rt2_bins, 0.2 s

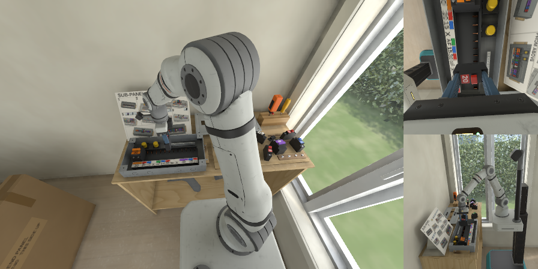R 452 283 171, -1 -1 -100, 100 6 -1, 45. Base. Head -5 49. Camera 1 144 694, 65 -6 -76, -9 -100 0

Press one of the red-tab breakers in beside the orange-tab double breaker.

0 125 172 125 128 128 124 179 128 128 128 128 128
